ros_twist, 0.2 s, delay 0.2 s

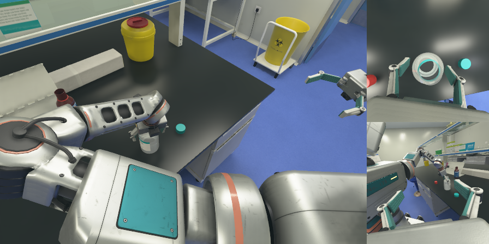R 462 -83 359, -34 94 -7, 94 35 4, 144. L 468 488 96, 31 14 -94, 41 -91 0, 107. Camera -15 385 769, 64 -4 -77, 2 -100 7

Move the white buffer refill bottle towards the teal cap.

right_twist: {linear: {x: 0.000, y: 0.000, z: 0.000}, angular: {x: 0.00, y: 0.00, z: 0.00}}
right_gripper: {position: 0.144}
left_twist: {linear: {x: -0.001, y: -0.003, z: -0.001}, angular: {x: 0.00, y: 0.00, z: 0.00}}
left_gripper: {position: 0.038}
